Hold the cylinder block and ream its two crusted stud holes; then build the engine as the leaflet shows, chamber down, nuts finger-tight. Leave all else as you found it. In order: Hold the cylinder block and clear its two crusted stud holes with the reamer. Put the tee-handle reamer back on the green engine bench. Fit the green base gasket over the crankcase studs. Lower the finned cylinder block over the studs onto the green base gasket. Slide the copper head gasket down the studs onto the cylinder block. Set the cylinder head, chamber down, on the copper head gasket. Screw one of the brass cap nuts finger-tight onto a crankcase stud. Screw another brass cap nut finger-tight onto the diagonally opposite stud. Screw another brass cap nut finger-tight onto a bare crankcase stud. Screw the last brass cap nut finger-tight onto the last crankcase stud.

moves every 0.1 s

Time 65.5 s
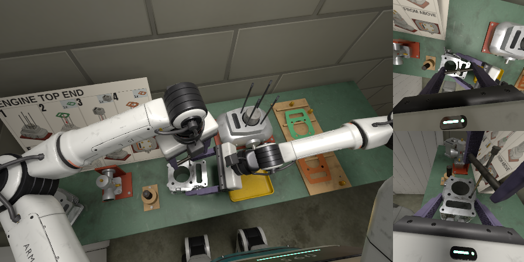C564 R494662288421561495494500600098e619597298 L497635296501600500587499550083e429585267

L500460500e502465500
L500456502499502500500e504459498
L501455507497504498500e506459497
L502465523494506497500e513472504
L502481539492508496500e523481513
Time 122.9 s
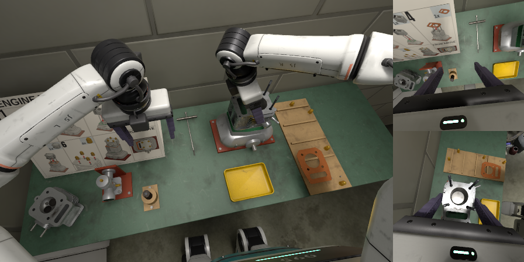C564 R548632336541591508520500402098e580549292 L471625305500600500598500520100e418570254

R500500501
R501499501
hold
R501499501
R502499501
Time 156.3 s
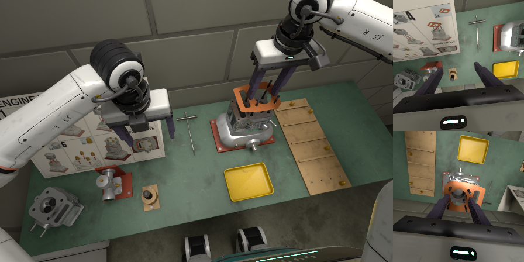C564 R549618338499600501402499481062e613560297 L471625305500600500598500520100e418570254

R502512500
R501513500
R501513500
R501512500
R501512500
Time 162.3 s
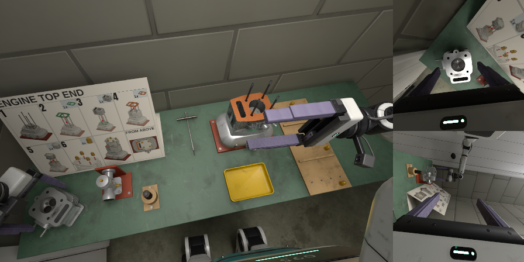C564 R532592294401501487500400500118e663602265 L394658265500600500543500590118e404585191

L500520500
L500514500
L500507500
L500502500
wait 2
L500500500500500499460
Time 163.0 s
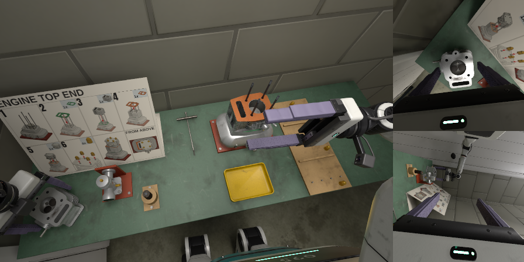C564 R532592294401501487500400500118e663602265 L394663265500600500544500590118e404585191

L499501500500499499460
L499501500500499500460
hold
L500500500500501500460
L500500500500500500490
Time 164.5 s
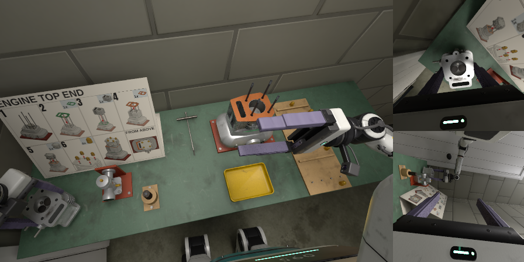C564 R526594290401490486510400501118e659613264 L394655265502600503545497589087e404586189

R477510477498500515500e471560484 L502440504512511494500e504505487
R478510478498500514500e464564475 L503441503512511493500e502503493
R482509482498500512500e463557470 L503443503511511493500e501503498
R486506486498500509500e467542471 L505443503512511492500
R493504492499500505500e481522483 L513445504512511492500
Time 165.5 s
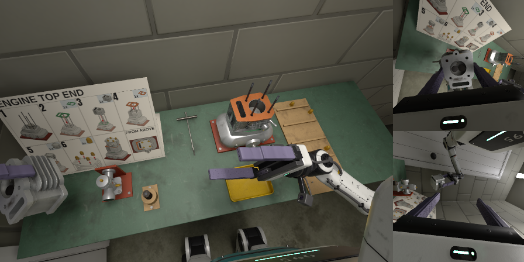C564 R515599279407466487534406504118e639645250 L415604269542585532566448553087e405587187

L555480506509511488500
L556483506509511487500
L556485505508511487500e501505498
L557486505507511487500e500505501
L557488505506511486500
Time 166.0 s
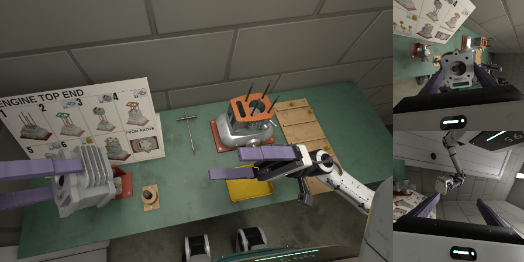C564 R515599279407466487534406504118e639645250 L445596272565569532562428531087e405589187

L557489504506511486500
L557491504505511485500
L557491504505510485500
L556492504504510485500
L554493504504510485500
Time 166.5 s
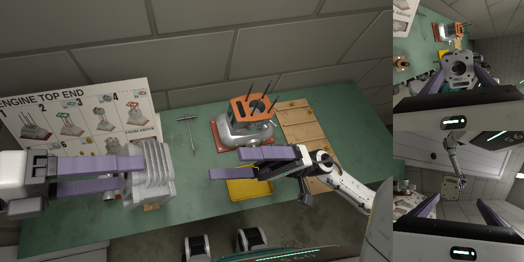C564 R515599279407466487534406504118e639645250 L476592273585548521546412512087e404587190

L546494503503509487500
L535495502501507490500
L519496502500503493500
L506497502
hold
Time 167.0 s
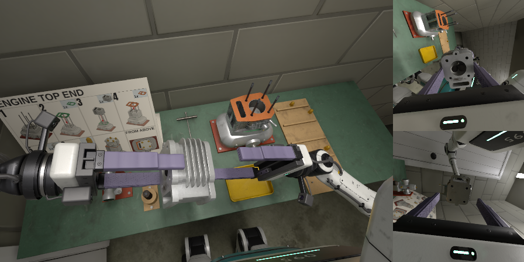C564 R515599279407466487534406504118e639645250 L492591274593535512535406506087e403584197

hold
R487495498e486507505
R474491495500500501500e472513508
R471490495e470512509
R476491496e475508508
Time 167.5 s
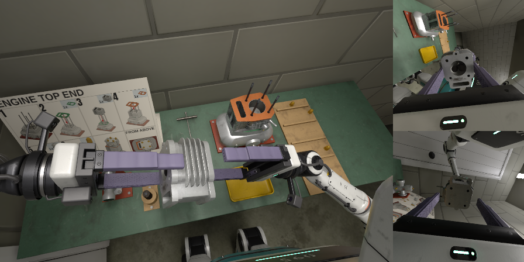C564 R506596278407465487535406505118e630649253 L492591274593535513535406506087e403584197

R483492497e482505507
R488495498e488503505
R494498499
hold
hold
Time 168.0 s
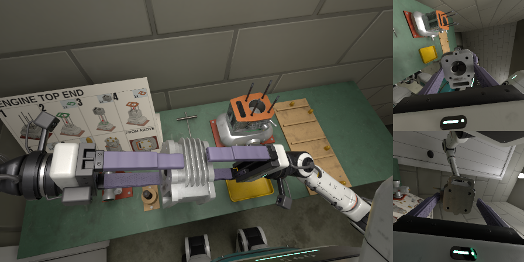C564 R500594277407465487535406504118e624650256 L492591274593535513535406506087e403584197

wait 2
R501500500499500500460
R501501500499500500460
R501501500500500500460
hold
R500500500500500500460
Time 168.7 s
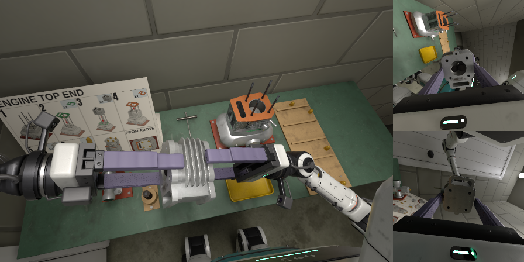C564 R501594277407465487535406505090e624651255 L492591274593535513535406506087e403584197

R500500500500500500460
R500500500500500500490 L500497499
R501500500500500500490
R501500500500501500490
hold
R500500500
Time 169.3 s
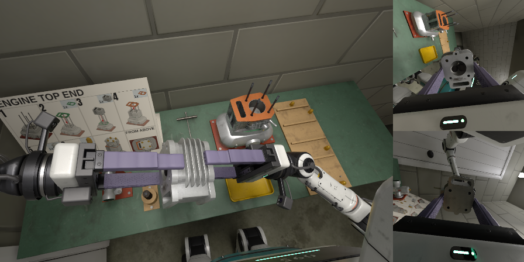C564 R501594277407465488535406505087e624651255 L492591274593535512535406506087e403584197

hold
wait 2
L501499500501500498523
hold
hold
L500497499500500499500
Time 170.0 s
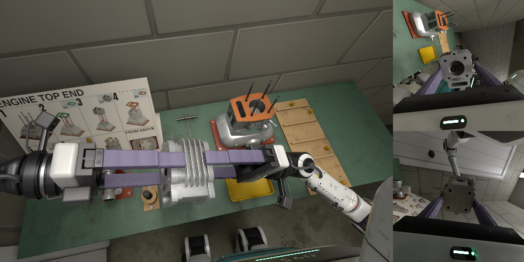C564 R501595277407466488533406505087e624650255 L492590274593534513534406506108e403584197

hold
hold
R501493497499498501500 L496500499
R503489493498494498500 L489497498
R506485489497491495500 L481494499
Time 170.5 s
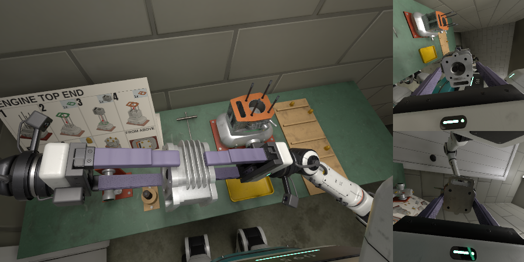C564 R502593275406470483529405508087e627647259 L488589274593534513534406506110e403585196

R508482487496488493500 L475494502
R510481486495487492500 L478500511
R511478487495487491500 L489511524
R512479490495488489500 L498517529
R513481493495490488500 L502516526
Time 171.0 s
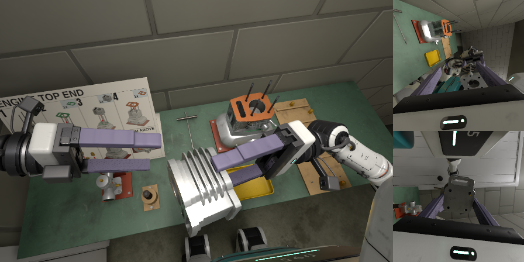C564 R508584269408489462503402520087e632631276 L481593284593534512533406506110e402583202

R515482496495492488500 L503510517
R517482498495492488500 L502504507
R518485503496492487500
R517488507496493486500
R517490511496496485500 L500500500
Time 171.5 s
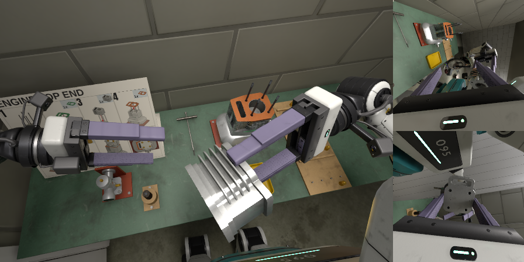C564 R517578269415513449471407525087e635613287 L482595287593534512534406506110e402582206

R517493514497497485500
R517495516497497485500
R516497518497498484500
R515499519497500484500
R514500520497501484500
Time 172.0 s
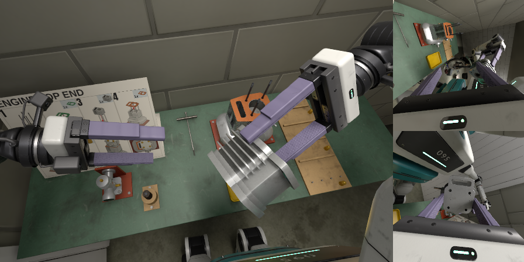C564 R527577278426538445441423526087e634597293 L482595287593534512534406506110e402582206

R514501520498502484500e497476505
R513501520498502484500e497476504
R513501520498503484500e495476504
R513501521499505484500
R512501522500506484500
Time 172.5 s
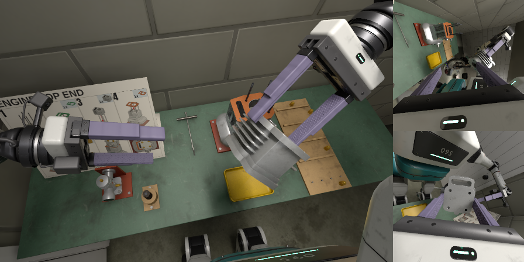C564 R534579289439560448421447531087e630583295 L482595287593534512534406506110e402583206

R512500521500507485500
R511501521500507485500
R511501521500507485500
R510501521501508485500
R510501521501510486500
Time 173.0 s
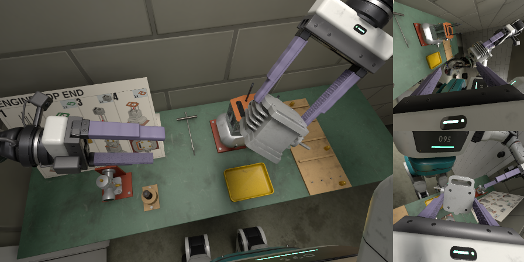C564 R540581300454578457414473542087e625571297 L482595287593534512534406506110e402582206

R509500521502511487500
R508500521502511488500e494482498
R508500520502511487500e494478496
R508500520502511487500e492475495
R506500521502512488500e492474493
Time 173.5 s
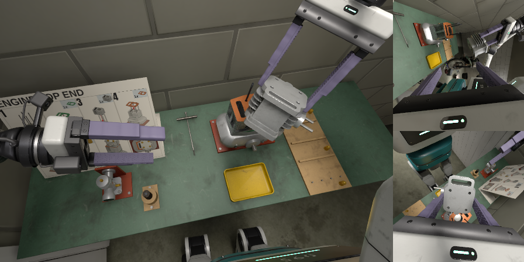C564 R545582311469590469420493559087e621560295 L482595287593534512534406506110e402582206

R505499521503513489500e492477493
R505499521504514490500e492478493
R504499521504514490500e490481493
R504500521503514490500e487486495
R504500520503514490500e485487496
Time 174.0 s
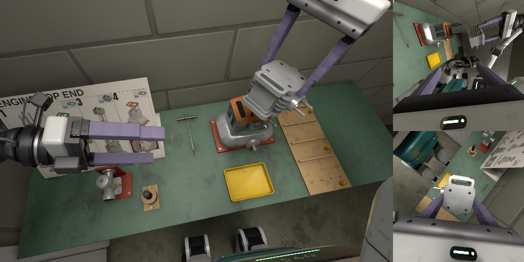C564 R548584323482597482438503578087e615549292 L482595287593534512534406506110e402582206

R503500519504515490500e486486494
R503500519505515492500e488487495
R503502519505515493500e490492496
R503504518505516493500e490495498
R502506516505516493500e490497499
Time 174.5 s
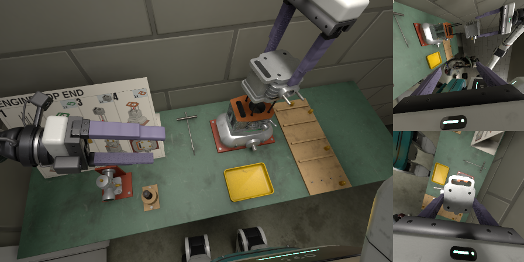C564 R549587333494600495464503593087e608544291 L482595287593534512534406506110e402582206

R502507514505516494500e492498499
R503510509504513495500e495499499
R502511504503508496500e499501500
R501507500501504498500e501501501
R500501499e501500500
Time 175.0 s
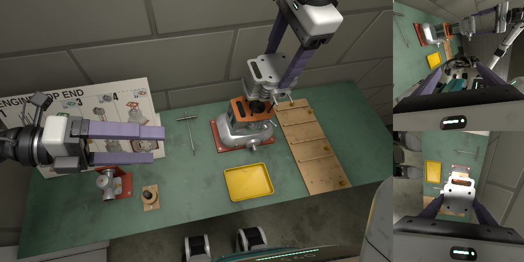C564 R550593337501600500481500598087e606544291 L482595287593534512534406506110e402582206

hold
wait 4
L500499499
hold
L499499499
R500496499
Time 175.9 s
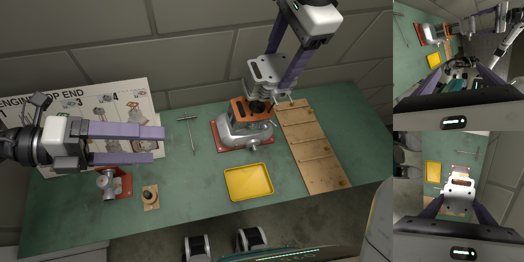C564 R550593337501600500481500598087e606544291 L482595287593534512534406506110e402582206

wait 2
R499497500
R499499500
R499501500
R500501499
R500501499
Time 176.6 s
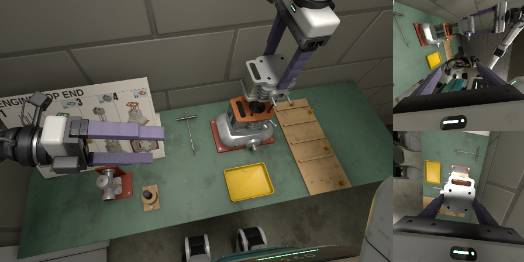C564 R550595337501600500481500598087e606545291 L482595287593534512534406506110e402582206

R500502499
R500502499500499500500
R500502500
R500501500
R500501500
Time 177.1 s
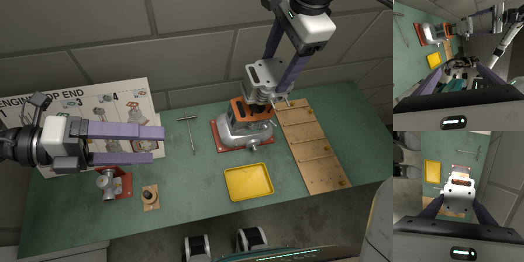C564 R550597337501600500480500598087e607546292 L482595287593534512534406506110e402582206

R500500499
hold
hold
hold
R500507500
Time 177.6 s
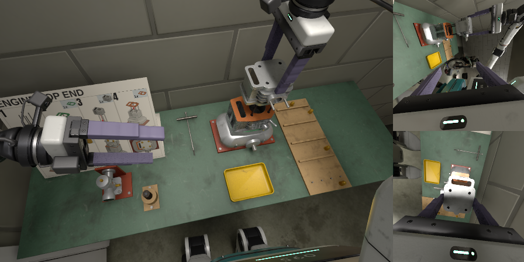C564 R550599337501600500480500598087e607546292 L482595287593534512534406506110e402582206

R500519499
R500525500
R500523500
R500519499
R500515499
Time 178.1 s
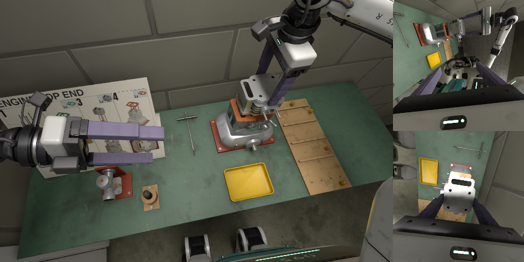C564 R550612337501600500480500598087e610551294 L482595287593534512534406506110e402582206

R500510500
R500506500
R500504500e500500500
R500502499e500499500
Re500499500
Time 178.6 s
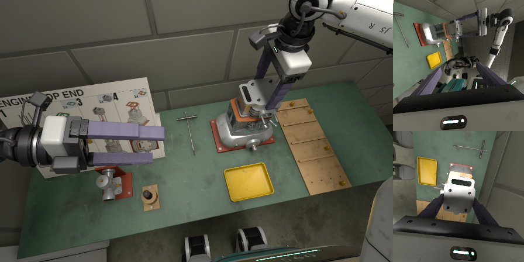C564 R550616337501600501480500598087e611553295 L482595287593534512534406506110e402582206

hold
R500498500
hold
R500501499500500500510
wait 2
R500501500
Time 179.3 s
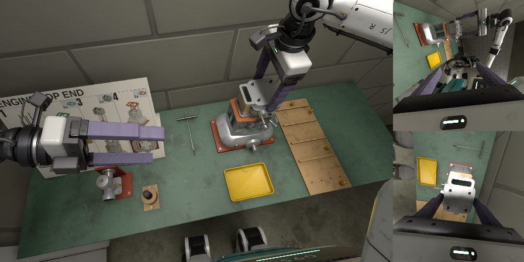C564 R550616337501600501480499598097e612553295 L482595287593534512534406506110e402582206

R500499500
R500490500
R501479500500499500500
R504470503500494500500
R510466506500487500500
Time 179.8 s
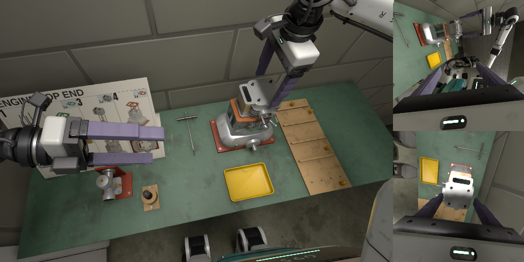C564 R551608338501600501477500597097e611551294 L482595287593534512534406506110e402582206

R521476513500483500500
R532489519500482500500
R537497523500483500500e513503499
R537499523500483500500e512503499
R535503522500482500500
